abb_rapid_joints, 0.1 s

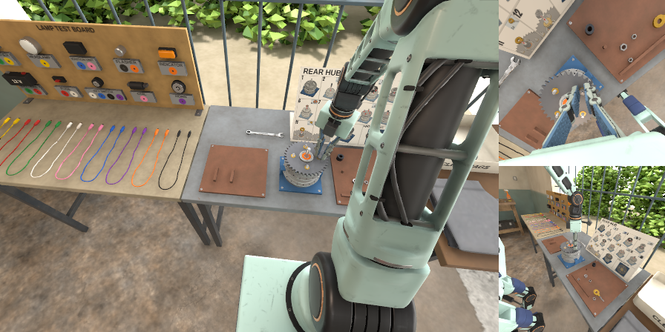R joints 1 28 -8 113 6 39 17, 474 -54 135, 1 0 -100, -49 -87 -1, 12. Torso joints 414. Base. Camera -8 143 710, 57 6 -82, 11 -99 0
MoveAbsJ [0.6,27.8,-7.8,112.9,6.2,39.5,17.1], vmax, fine, tool0;
g_MoveTo 12.4;
Set_torso [414.0];
Set_base [0.0,0.0,0.0];

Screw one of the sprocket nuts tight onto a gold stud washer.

MoveAbsJ [0.3,28.1,-8.3,112.3,6.3,40.2,18.4], vmax, fine, tool0;
g_MoveTo 8.7;
Set_base [-0.1,0.1,0.0];
